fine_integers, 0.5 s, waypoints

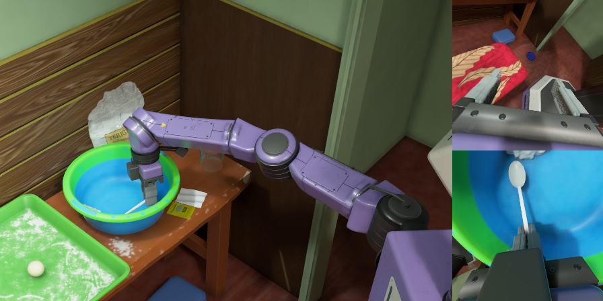R 542 -608 558, -5 10 -99, 34 -94 -11, 7. L 446 25 604, -22 -79 -58, -96 7 27, 94. Camera 506 607 1713, -9 -77 -63, -100 8 4
54199,-60782,55796,-29866,-5204,487,690,44552,2491,60373,16293,-15316,5378,9400

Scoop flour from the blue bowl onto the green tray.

56036,-59041,54446,-29679,-113,-1455,0,44551,2498,60367,16288,-15314,5379,9400
